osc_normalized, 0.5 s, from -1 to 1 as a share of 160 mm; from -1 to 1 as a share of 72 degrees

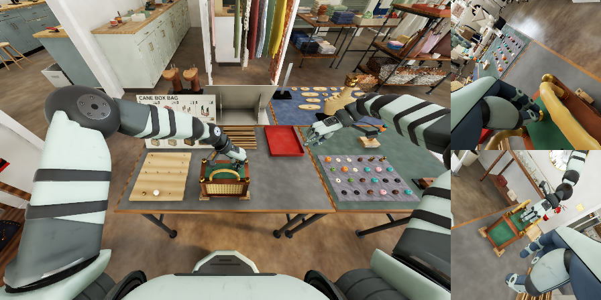R 515 -329 251, -2 17 -98, -12 98 17, 18, tips 13 18 104, 13 61 106, 5 36 62, -8 34 56. L 469 -48 165, 0 1 -100, -2 100 1, 0, tips 13 -37 105, 20 -44 105, 6 -43 105, -9 -34 51. Base. Head 0 50. Camera 132 -2 682, 64 0 -77, 0 -100 0

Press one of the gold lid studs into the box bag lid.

[0.000, 0.000, 0.000, 0.000, 0.000, 0.000, 0.56, 0.000, 0.000, 0.000, 0.000, 0.000, 0.000, 0.000, 0.000, 0.000, 0.000, 0.000, 0.000, -0.003, -0.005, -0.015, 0.000, 0.000, 0.000, 1.00, 0.000, 0.000, 0.000, 0.000, 0.000, 0.000, 0.000, 0.000, 0.000, 0.000, 0.000, 0.000, 0.000, 0.000, 0.000, 0.000, 0.000]
